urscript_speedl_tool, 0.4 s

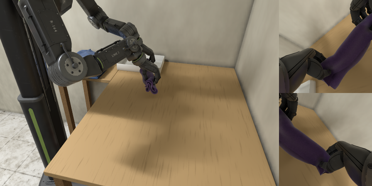R 53 457 819, 2 100 0, 100 -2 10, 12, tips 14 29 104, 17 54 105, 3 54 104, -11 52 103, -23 51 92. L 43 455 989, 2 100 0, -100 2 4, 12, tips 12 -28 104, 19 -53 105, 3 -53 105, -10 -51 103, -24 -50 92. Base. Camera 612, 0 54 84, 100 0 0

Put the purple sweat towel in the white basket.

speedl(in_tool([0.001, 0.000, 0.000, 0.00, 0.00, 0.00]), a=5) # right
rq_move(253) # right
set_thumb([0.000, 0.000, 0.000]) # right
set_index([0.000, 0.000, 0.000]) # right
set_middle([0.000, 0.000, 0.000]) # right
set_ring([0.000, 0.000, 0.000]) # right
set_little([0.000, 0.000, 0.000]) # right
speedl(in_tool([-0.001, 0.000, 0.000, 0.00, 0.00, 0.00]), a=5) # left
rq_move(255) # left
set_thumb([0.000, 0.000, 0.000]) # left
set_index([0.000, 0.000, 0.000]) # left
set_middle([0.000, 0.000, 0.000]) # left
set_ring([0.000, 0.000, 0.000]) # left
set_little([0.000, 0.000, 0.000]) # left
set_base([0.000, 0.000, 0.595])
